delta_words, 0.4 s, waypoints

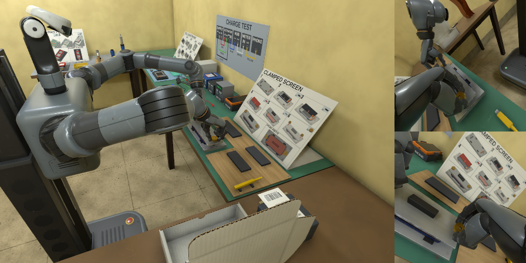R 73 542 781, 0 100 0, 94 0 33, 19, tips 17 29 123, 25 65 124, 6 64 124, -14 43 56. L -6 541 969, 1 100 0, -16 0 99, 18, tips 19 -31 123, 25 -64 124, 6 -67 124, -14 -42 56. Base. Camera 1398, 0 55 84, 100 0 0

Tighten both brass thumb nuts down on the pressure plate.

R right 3 down 1 near 2 cw 51 close 15t504536484i498479492m500484492r500500500 L right 4 near 2 cw 52 close 15t501465484i499516494m500518492r500500500 B500500500
